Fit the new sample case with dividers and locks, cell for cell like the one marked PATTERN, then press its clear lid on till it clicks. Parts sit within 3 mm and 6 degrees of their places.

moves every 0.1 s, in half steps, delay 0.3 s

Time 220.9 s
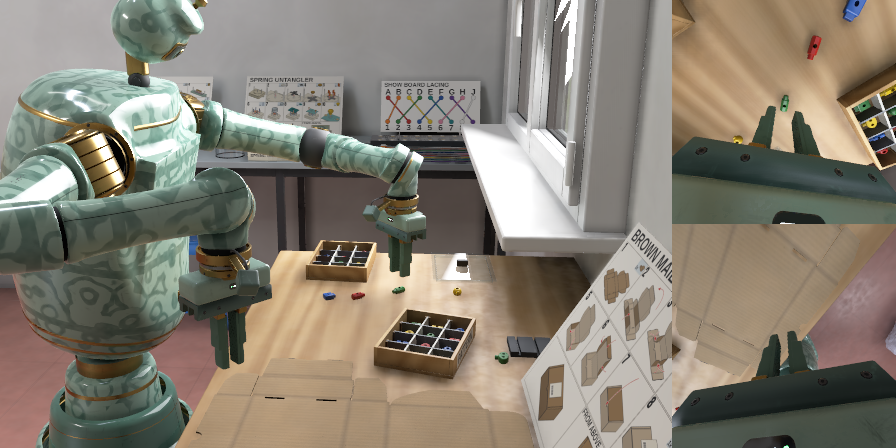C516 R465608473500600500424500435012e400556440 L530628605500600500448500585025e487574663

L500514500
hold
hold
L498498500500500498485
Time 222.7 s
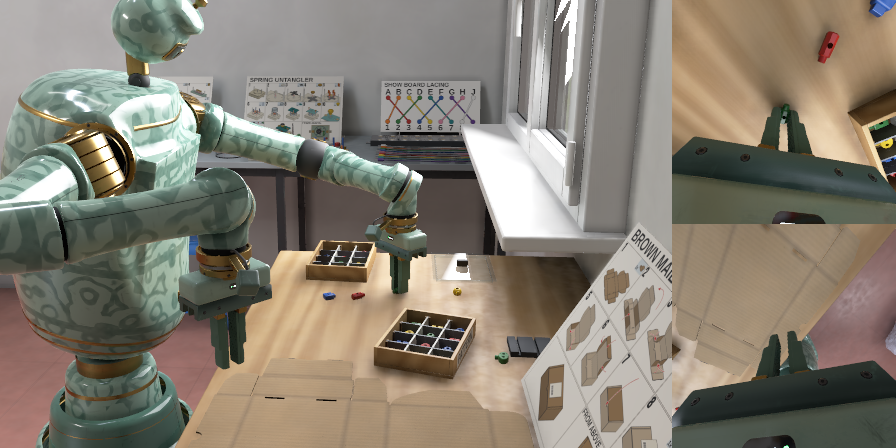C516 R465608473500600500424500434012e400556440 L531637606500600500443500582012e485580662

L476452538500456502500
L465482555500434500500
L457498563498424500500
L457500563498422502500
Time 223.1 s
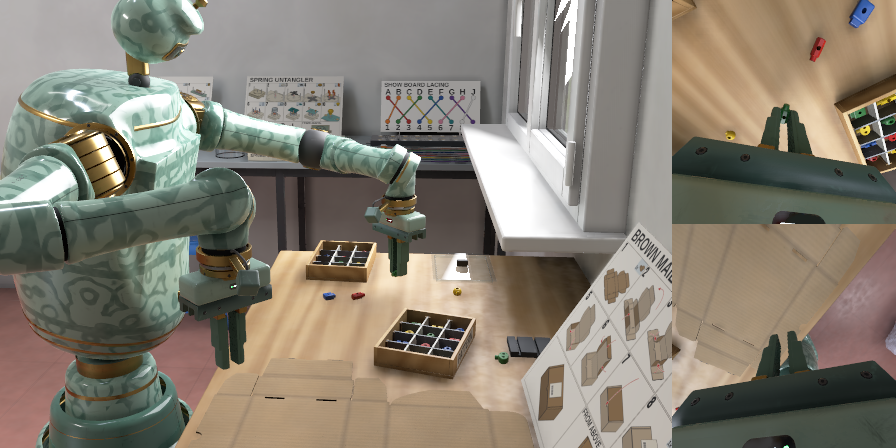C516 R465608473500600500424500434012e400556440 L529626607501600500438500578012e486573665

L457502563500420502500
L457502565500420502500
L455502566500422502500
L455500566500422502500
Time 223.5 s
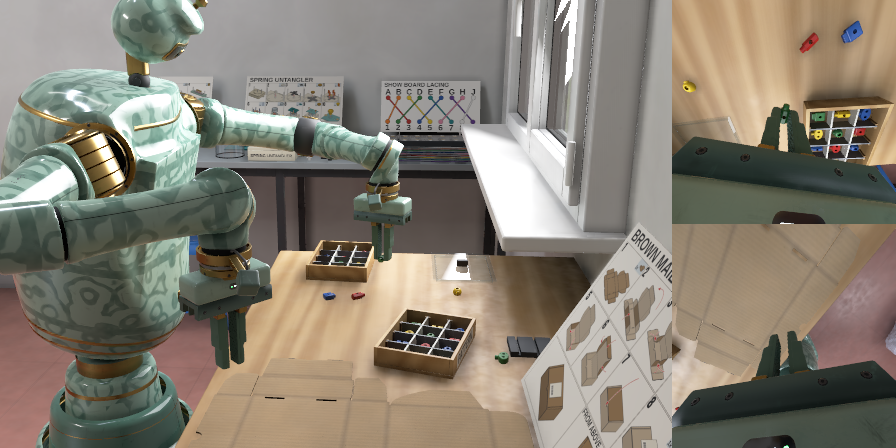C516 R465608473500600500424500434012e400556440 L521624619501600500407501537012e481569679

L457502563500422500500
L458502561500422500500
L457502563500422502500
L457500563500422502500
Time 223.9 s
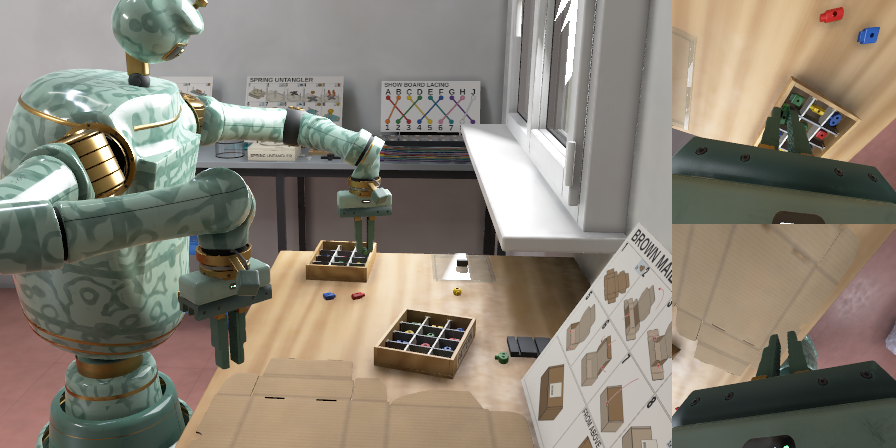C516 R465608473500600500424500435012e400556440 L512624633500600500402500480012e471565692

L457500563500424502500
L458500561500424500500
L462500558500428500500
L464502551500436502500
